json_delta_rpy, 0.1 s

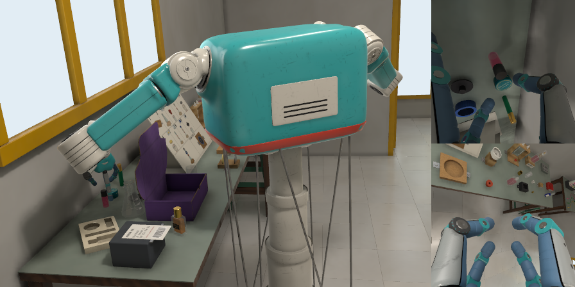R 526 -299 349, 74 15 -66, 32 -94 14, 36, tips 0 -24 123, 25 0 123, 0 25 123, -25 0 123. L 345 502 101, 44 4 -90, -11 99 -1, 38, tips 0 26 123, 94 0 111, 0 -26 123, -93 0 112. Base. Camera -1189 592 685, 90 -29 -31, -33 -94 -8

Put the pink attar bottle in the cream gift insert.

{"left": {"position": {"x": 0.2, "y": 0.0, "z": -2.6}}}
